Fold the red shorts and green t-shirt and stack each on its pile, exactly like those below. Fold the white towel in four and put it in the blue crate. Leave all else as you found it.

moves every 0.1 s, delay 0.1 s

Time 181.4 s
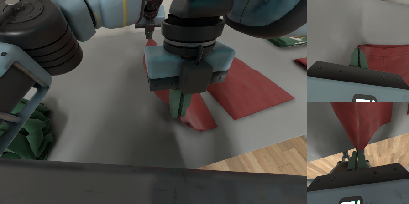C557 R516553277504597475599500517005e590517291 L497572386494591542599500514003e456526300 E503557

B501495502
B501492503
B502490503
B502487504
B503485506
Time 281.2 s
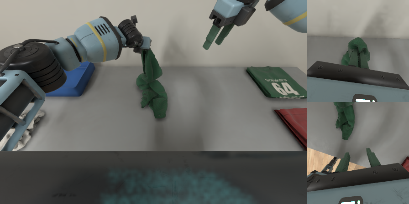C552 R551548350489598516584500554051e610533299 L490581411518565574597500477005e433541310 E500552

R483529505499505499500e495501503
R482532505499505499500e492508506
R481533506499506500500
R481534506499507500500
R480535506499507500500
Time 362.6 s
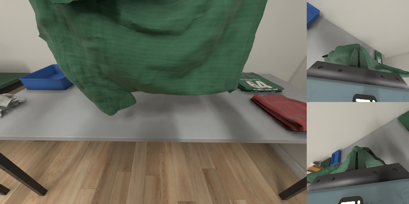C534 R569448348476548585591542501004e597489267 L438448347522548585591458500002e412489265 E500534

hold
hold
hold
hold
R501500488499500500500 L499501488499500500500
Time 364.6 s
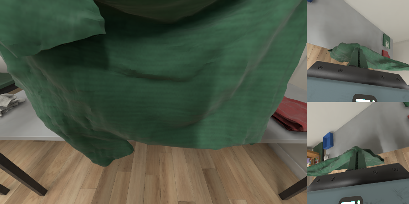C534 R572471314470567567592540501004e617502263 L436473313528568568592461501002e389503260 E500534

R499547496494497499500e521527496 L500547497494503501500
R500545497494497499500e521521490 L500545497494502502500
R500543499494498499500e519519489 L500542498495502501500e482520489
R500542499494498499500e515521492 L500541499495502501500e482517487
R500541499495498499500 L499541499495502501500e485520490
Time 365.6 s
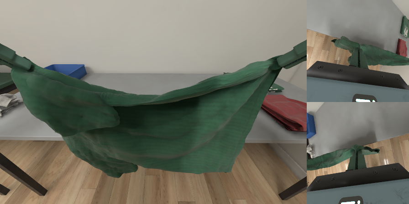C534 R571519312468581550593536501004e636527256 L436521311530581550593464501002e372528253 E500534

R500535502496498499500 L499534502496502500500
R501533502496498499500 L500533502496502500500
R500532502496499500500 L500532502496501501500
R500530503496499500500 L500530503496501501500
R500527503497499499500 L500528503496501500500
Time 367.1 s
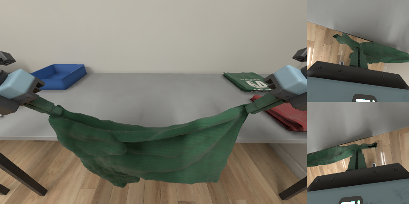C534 R571551315468587537594534501004e640541251 L436553314531587538594466501002e367541248 E500534

hold
B504500500
B512500500
B522500500
B532500500
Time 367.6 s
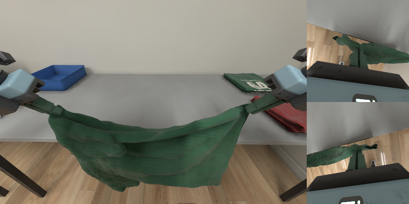C534 R571550315468587538594534501004e640542251 L436553314531587538594466501002e367541248 E500534

B541500500
B549500500
B555500500
B560500500
B564500500
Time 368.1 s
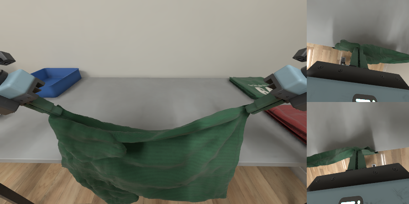C534 R571551315468587537594534501004e641541248 L436553314531587538594466501002e367541245 E500534

B566500500
B566500499
B565500499
B563500500
B559500500
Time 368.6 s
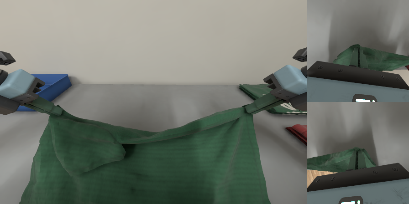C534 R571551315468587537594534501004e640541248 L436553314531587538594466501002e368541245 E500534

B554500500
B547500500
B540500500
B531500500
B521500500
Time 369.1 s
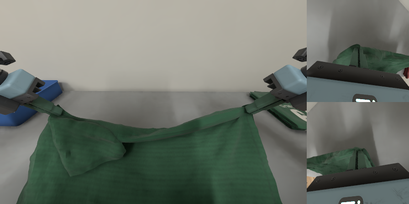C534 R571551315468587537594534501004e640541249 L436553314531587538594466501002e368541246 E500534

B511500500
hold
hold
hold
hold
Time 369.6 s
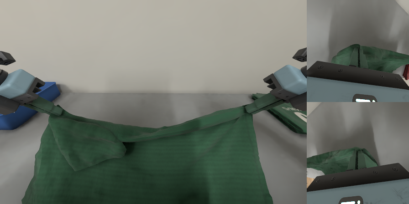C534 R571551315468587537594534501004e640541252 L436553314531587538594466501002e367541248 E500534

hold
hold
E500511
E500535
E500563
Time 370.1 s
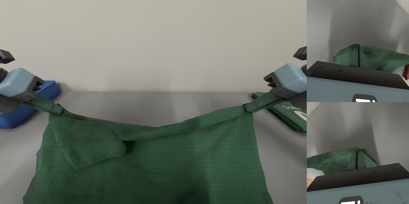C536 R571550315468587537594534501004e640541251 L436552314531587538594466501002e367541248 E500536

E500579
E500573
E500547
hold
hold
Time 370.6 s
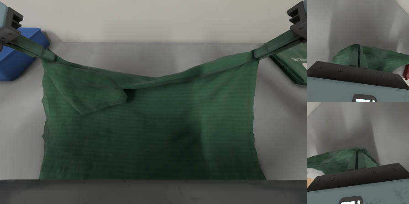C555 R571543320468587537594534501004e640534256 L436545319531587538594466501002e367534253 E500555

hold
hold
hold
hold
hold
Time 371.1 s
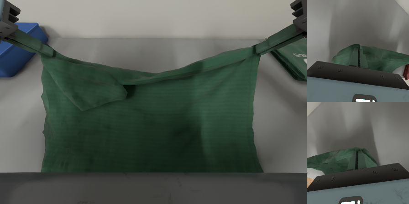C556 R571543321468587537594534501004e640533257 L436545319531587538594466501002e367533253 E500556

hold
R500500501 L500500501
R500503505 L500502506
R501506511 L500505511
R501508515 L499507514
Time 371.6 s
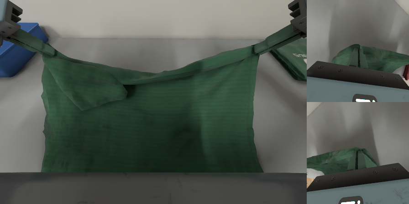C556 R571544322468587537594534501004e640534257 L436545321531587538594466501002e368533254 E500556

R501508516501500500500 L499507516501500500500
R501509517 L499507518
R502510519501501500500 L500508519501499500500
R502511521 L500510520501499500500
R501511521 L499511521
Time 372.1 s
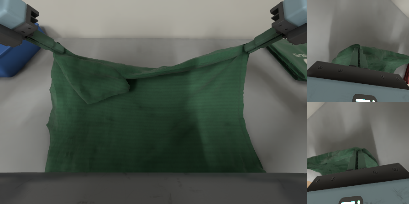C556 R572549332468587538594535501004e638536261 L435550330531587539594466501002e370536258 E500556

R501512522501500499500 L499511522501500500500
R501513523 L500511522
R501514523501501500500 L500512523501499500500
R501514524 L500512524
R501514524501501500500e492503510 L499513524501500500500
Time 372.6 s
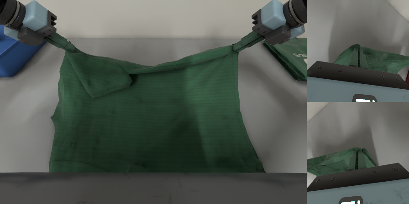C556 R572556344468586539594534501004e634539266 L435556343531586540594466501002e374539264 E500556

R500514524502500499500e491502511 L499514524501500501500
R500514525502500498500e489503513 L500514524502499502500
R501515526 L500514524
R501515525501501498500 L500515524501500501500
R500515525 L499515524501500502500
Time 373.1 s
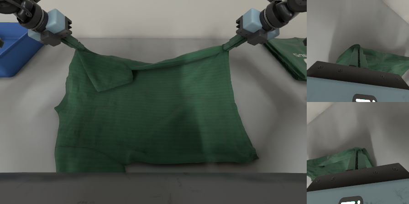C556 R572564358470586541595532501004e628541273 L435564356529586542595468501002e380541271 E500556

R500515525501500498500 L499515524
R501515524501500498500 L500515523501499502500
R501515522502501498500 L500516521
R501516521 L500516520501500502500
R500516520501500498500 L500515520502500502500
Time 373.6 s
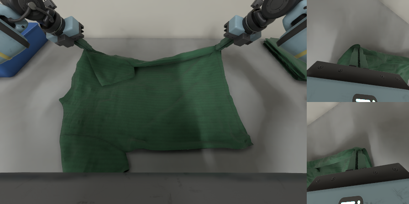C556 R572574373474586543596529501004e619545281 L434574370525587543596471501002e388545279 E500556

R500515520501500498500 L500515519502499502500
R500514518501501498500 L500515516501499502500
R501515516502501497500 L499515515501500502500
R500515514502500497500 L500514514502500503500
R500514513501500498500 L500514513
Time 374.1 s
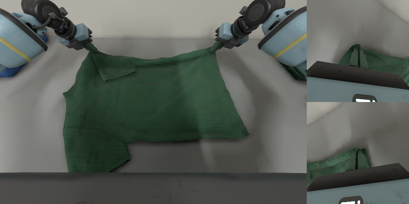C556 R572581382477587545597525501004e613546285 L434581378522586545597475501002e394547283 E500556

R500513511501501498500e491500506 L500513511501499502500
R500513510502501498500 L500512510501500502500
R500511509501500498500 L500511509501500503500
R500510508501500498500 L500509507
L500505504
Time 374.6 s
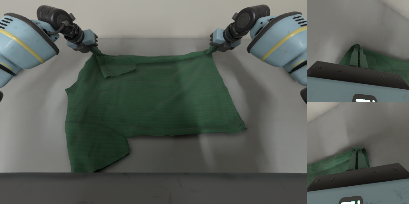C556 R572588387480587546598521501004e607548288 L434588384518587547598479501002e399548286 E500556

hold
R500500500
L500500500
hold
hold
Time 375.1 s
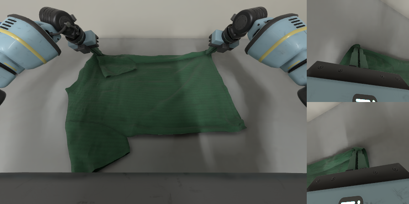C556 R572589388481586547598521501004e606548289 L434589385518587547598479501002e400549286 E500556

R500494497498500500500 L500495499499500500500
R500489494497499501500 L501490497498501499500
R499486491497499502500 L501486496497501499500
R500486490496499502500 L499486494496501499500
R501486488495499501500 L500487493495501499500
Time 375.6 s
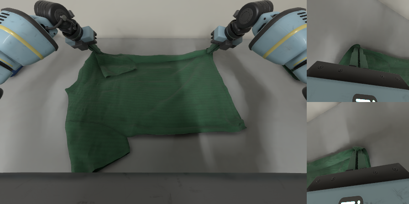C556 R572585385479588543597523501004e607547289 L434584383520588543598478501002e400547287 E500556

R500490486494499501500 L499490492495501498500
R499494483494498503500 L500494490494501497500
R500497481494498504500 L500497487493502497500
R500498478493498504500 L501498485492503496500
R500499477493498504500 L500498483492502495500
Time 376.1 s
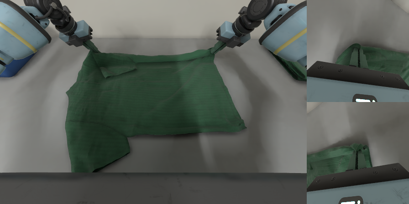C556 R572580375473591531596528501004e612545286 L434580377526591531596472501002e399544287 E500556

R500500477493498505500 L499499482492502495500
R500500478492498505500e510499493 L500500483492503495500
R500501480493497505500 L500502486493503495500
R500503482494497505500 L500504488494502494500
R500507484494498506500 L500508489495502494500
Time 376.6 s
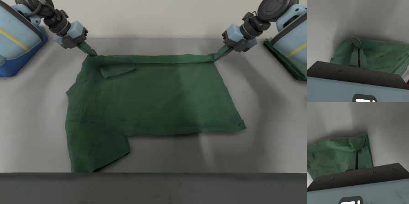C556 R572580364465592519593536501004e617545283 L434580369536592518593464501002e397544285 E500556

R500510486495498506500 L500511490495502495500
R500512488495498505500 L500512492496502495500
R500513489495498505500 L500512493496502496500
R500512491496498504500 L499511494496501496500
R500510493497498503500 L500510496497501497500
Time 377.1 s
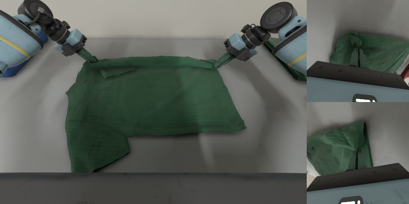C556 R573586357455589509589545501004e620550279 L434586364545589509589455501002e396548284 E500556

R500506496 L500506498
hold
hold
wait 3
R502498500 L498499500
R503496499 L496497500
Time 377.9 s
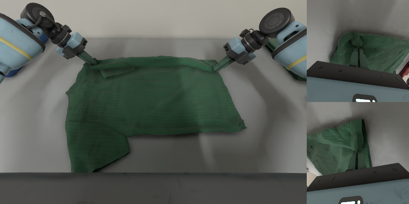C556 R573588355453588506588547501004e620551279 L434588363546588507588453501002e396550284 E500556

R505495499 L495495500
R505495499 L495494500
R505495499 L495495500
R504496499 L496496499
hold
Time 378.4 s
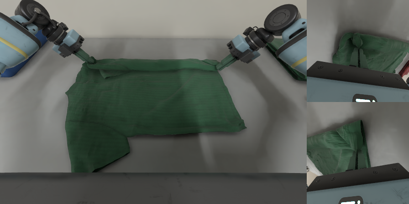C556 R575586355453588506588547501004e621550278 L432586363546588508588453501002e395548283 E500556

R501499500
hold
hold
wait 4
R499502500500500501500 L500502501500500498500
R498504500500500503500 L501505501500500497500
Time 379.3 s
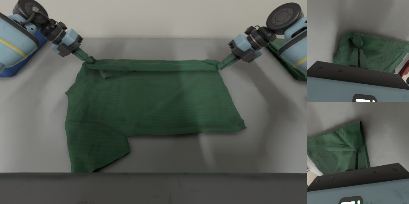C556 R576585355453588506588547501004e622550278 L431585363546588507588453501002e395548283 E500556

R497506501500500504500 L502506500500500497500
R497507501500500503500 L502506500500500497500
R497507500500500503500 L502506501500500497500
R498505500500500503518 L502505501500500497519
R500501500 L500501500
